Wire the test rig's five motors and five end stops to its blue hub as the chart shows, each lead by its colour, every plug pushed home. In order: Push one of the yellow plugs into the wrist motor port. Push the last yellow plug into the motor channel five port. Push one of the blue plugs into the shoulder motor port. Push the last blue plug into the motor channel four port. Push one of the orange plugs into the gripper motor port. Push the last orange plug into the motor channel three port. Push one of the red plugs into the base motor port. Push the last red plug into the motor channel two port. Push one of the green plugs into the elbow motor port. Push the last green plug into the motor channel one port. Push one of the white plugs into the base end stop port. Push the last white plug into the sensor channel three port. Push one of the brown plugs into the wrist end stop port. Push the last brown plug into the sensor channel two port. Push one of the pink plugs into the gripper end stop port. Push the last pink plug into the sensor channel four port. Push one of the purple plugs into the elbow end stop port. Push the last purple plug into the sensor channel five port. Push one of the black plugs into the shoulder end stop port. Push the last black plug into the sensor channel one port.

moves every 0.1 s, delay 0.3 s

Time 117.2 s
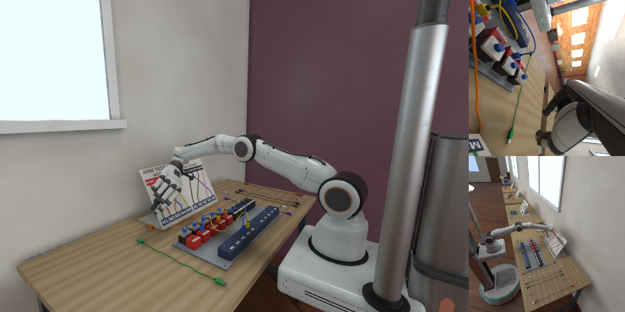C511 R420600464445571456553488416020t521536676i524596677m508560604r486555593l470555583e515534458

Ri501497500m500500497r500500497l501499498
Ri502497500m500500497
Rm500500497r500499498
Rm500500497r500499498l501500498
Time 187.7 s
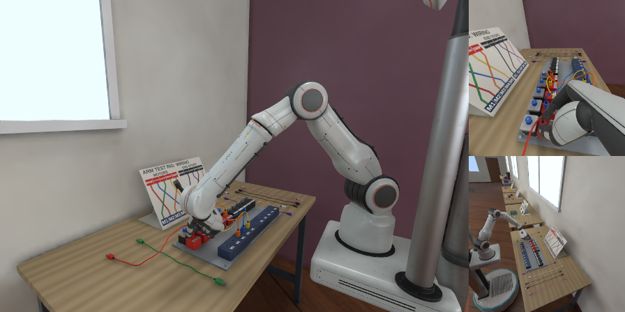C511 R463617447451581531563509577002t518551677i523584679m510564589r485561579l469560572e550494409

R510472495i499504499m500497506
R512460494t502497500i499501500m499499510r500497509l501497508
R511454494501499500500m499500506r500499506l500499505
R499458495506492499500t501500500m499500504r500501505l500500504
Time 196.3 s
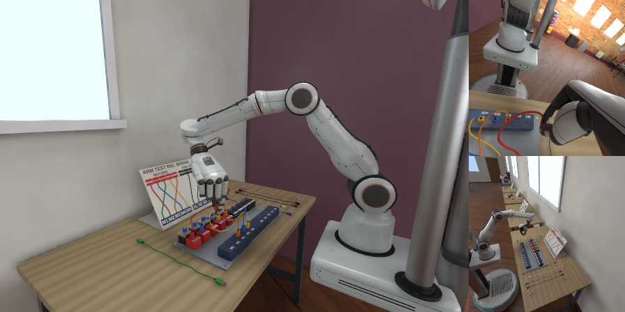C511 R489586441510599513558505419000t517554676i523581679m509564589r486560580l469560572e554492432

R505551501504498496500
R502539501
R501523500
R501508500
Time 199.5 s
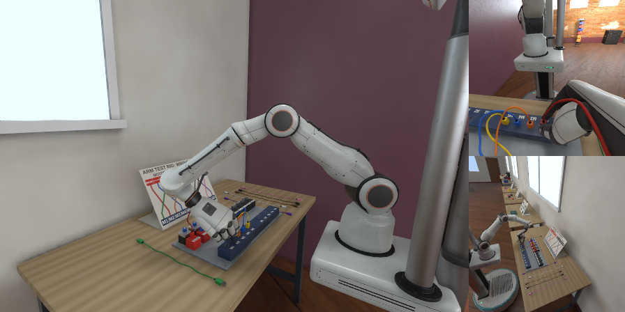C511 R500614443533582547577505436000t519552677i523580679m509564588r486561579l469560572e538507424

hold
hold
R502499501t504516495i502483494
R502500502t504517495
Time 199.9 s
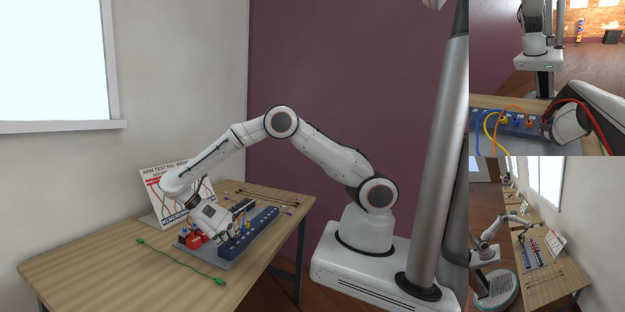C511 R500616443533582547577505436000t519551677i524580679m509564588r486561579l469560572e537508424

R502501502
R501503502
R501504501t504520494i503480493
R502505501t504523492i503477491
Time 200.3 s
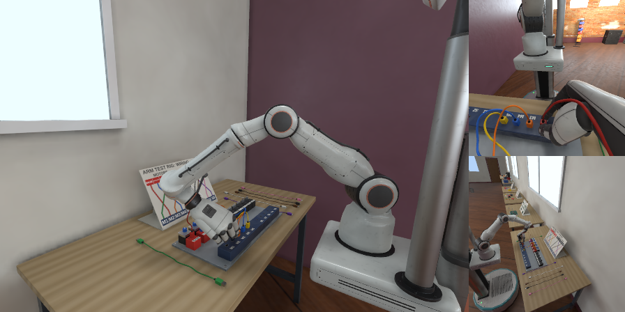C511 R500616443533582547577505436000t519552677i524580679m509564588r486561579l469560572e537508424

R502506501t505526491i504473490
R502506501t505529490i504470488
R502507501t506532488i505468486
R503507502t504533487i501467484
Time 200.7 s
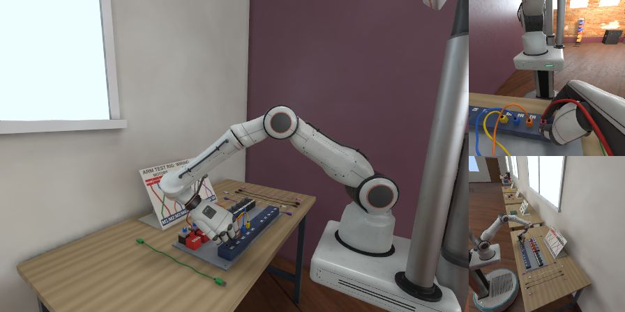C511 R500617443533582547577505436000t519552677i523580679m509564588r486561579l469560572e537509424

R503509503
R502509502
R501508501
hold
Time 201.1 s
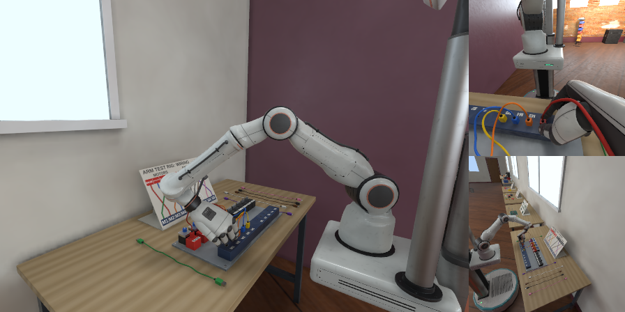C511 R500618443533582547577506436000t519553677i523579679m509564588r486561579l469560572e536509424

hold
R502504501t504523492i504476491
R502501501t501507498i501493498
R501499501t500499500i500501500
R501497501i500501500
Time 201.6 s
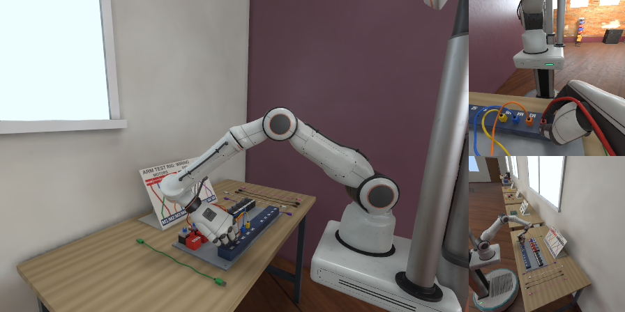C511 R500619443533582547577506436000t519553677i523579679m509564588r486561579l469560572e536510424

R501496501t501499500i500501500
R501494499t501498500i500501500
R496487491t501494500i499505499m500500503r500499502l500499502
R490479482t502493499i499508498m500499507r500498506l500499504
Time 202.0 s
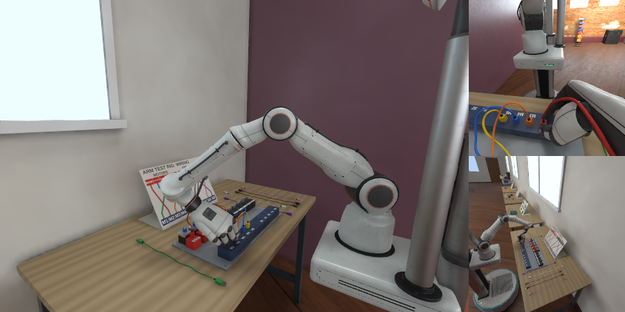C511 R500618444533582547577505436001t518551677i523582679m509564588r486561579l469560572e536509424

R484471475500501500500t502496500i499506499m500496508r500497510l501497508
R481467471500504499500t502499500i500502500m499499509r500500507l501498505
R479466469498512499500t501501500m499501506r500499503l502497505
R478467468497519499500m499501506r500500503l501498504
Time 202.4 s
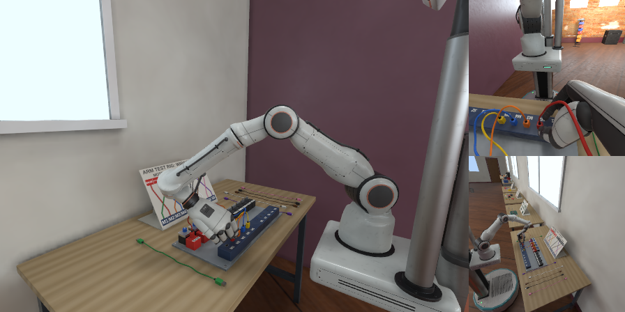C511 R498613440533582546577506436008t519545677i522586678m510563592r486560581l468559574e537508422

R477469473496524498500m500500503
R477472477494527499500m500500503r500500503l500500502
R477474482493530500500m500500503r500500503l500501502
R472473493488533504500r500499502
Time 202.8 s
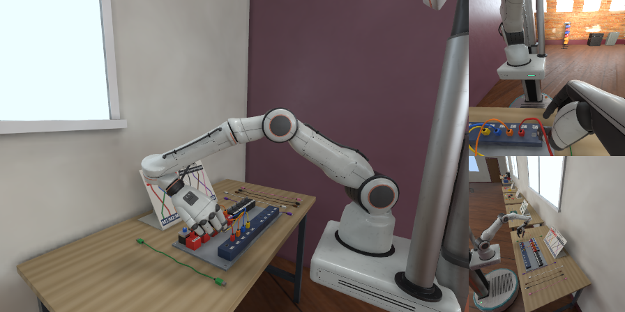C511 R488598426539583539566503425009t521545676i522589678m509562601r486558589l470555581e535511420

R464472507482537509500m500500501r500499502
R457475523479538516500
R454480532480536521500
R453487535484535524500
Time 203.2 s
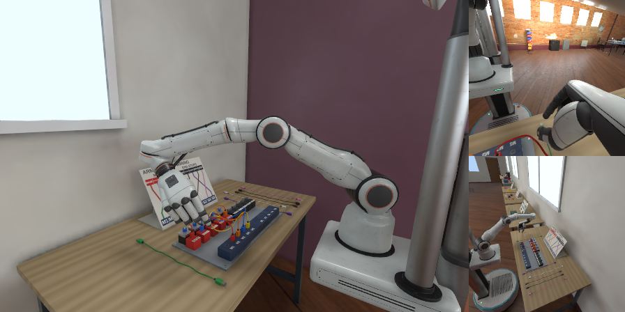C511 R477587417548587509529494405009t521545676i522589678m509562605r486558593l469555584e532516428

R452493534488534524500
R452499532495531524500
R450503531501530525500
R450508530507528524500
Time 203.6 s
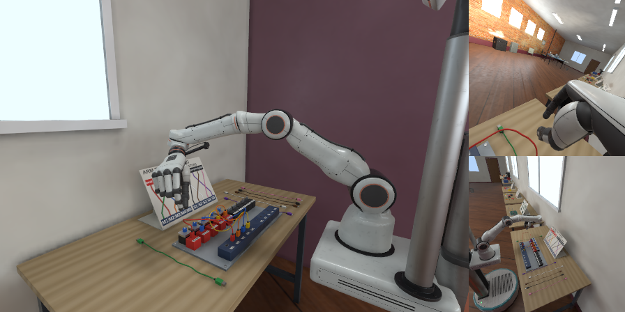C511 R455578427516593465482468407009t521545676i522588678m509562605r486557594l469556584e541510444

R448513529514526522500
R446518527519524520500
R447523525523521518500
R446530525526520515500
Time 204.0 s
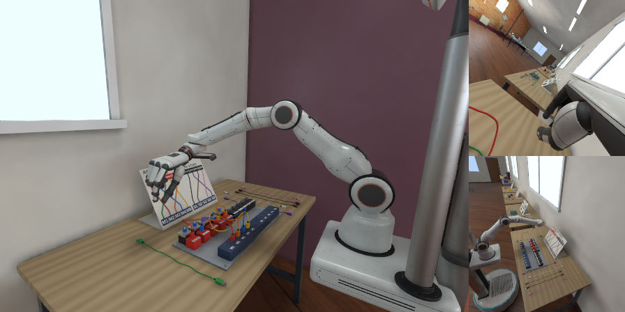C511 R435579439475590465459457419009t521545676i522588678m509562605r486557594l469556584e548502447

R449536523527517512500
R453538520527515509500
R465532515522511506500
R476521510516508505500
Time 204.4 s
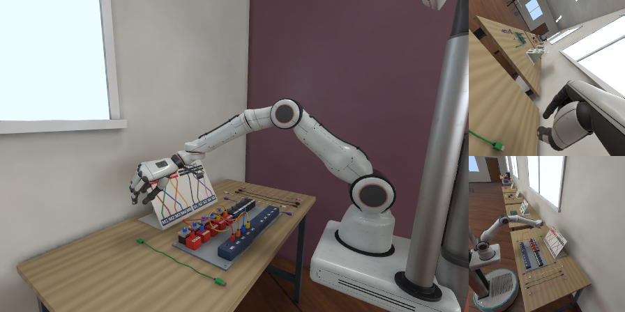C511 R407590455446584508441470425009t521545676i522588678m509562605r486557594l469556584e546503443

R489508507509504504500
R497502502
hold
hold
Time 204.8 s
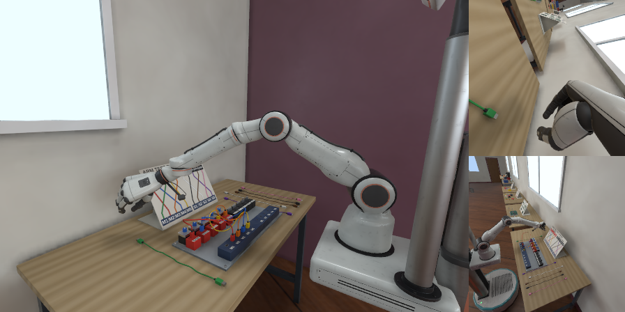C511 R391603465445573541430488429009t521545676i522588678m509562605r486557594l469556584e537513439

R517501493501499500500
R535504484501498500500
R546509478501497501500
R544519479500496500500
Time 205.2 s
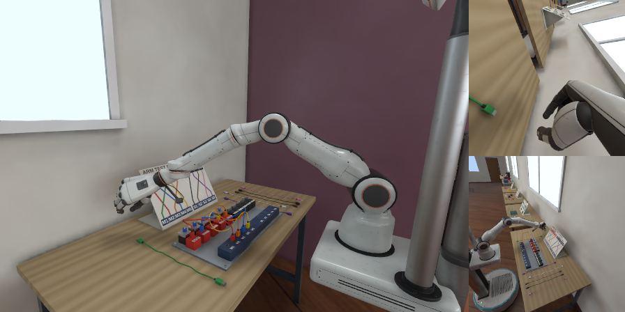C511 R390604465445571544430489430009t521545676i522588678m509562605r486557594l469556584e536514438

R530538486
R512551495
R502551500
R501540500
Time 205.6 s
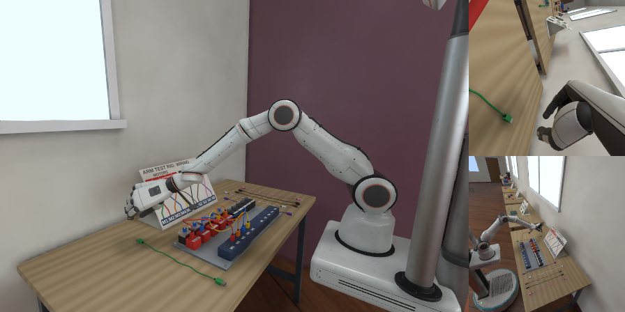C511 R403606458442569543433489427009t521545676i522588678m509562605r486557594l469556584e543503435

R502527500
R502519500
R501509500
R502506500
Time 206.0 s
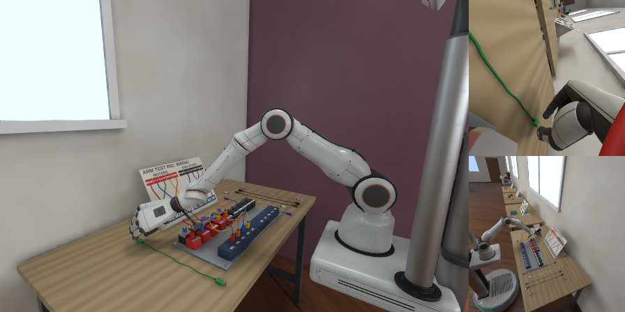C511 R408628455443570542433490426009t521545676i522588678m509562605r486557594l469556584e537512436

Rt506499501
Rt507499501
Rt508498502
Rt509498502
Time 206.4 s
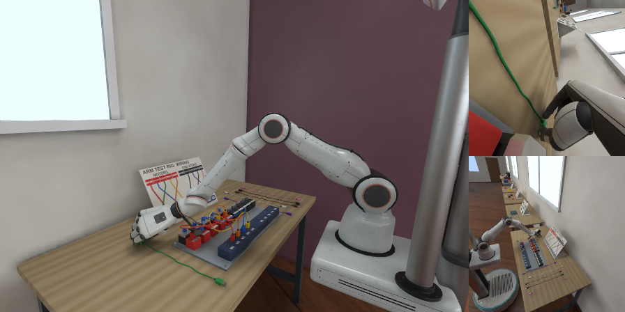C511 R408632455442570543434490426008t516546676i522588678m509562605r486557594l469556584e535514437

Rt508500501i500498500
Rt505505500i500495500
Rt504506500i500495500
Ri500494500
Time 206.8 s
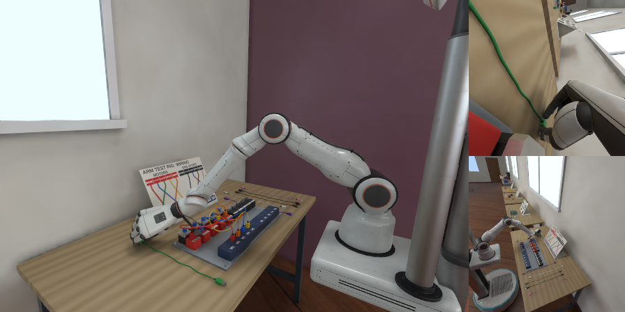C511 R408632455442570543434490426007t517546676i522588678m509562605r486557594l469556584e536514437

Rt505506500i501494500
Rt505504499i501497499
Rt505510497i501491497m500500497r500500497l501500498
Rt506517495i503485494m500499495r500500496l501501496
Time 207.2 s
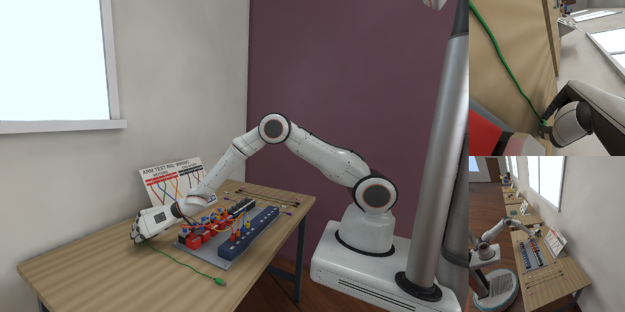C511 R408632455442570543433490426003t516549677i522584679m509562605r486557594l469556584e536514437

Rt506518494i503482493m500500495r500500496
Rm500500495r500500496l501501496
Ri503482494m500500496r500500496l501501497
Rt505517495m500500496r500500496l501501497
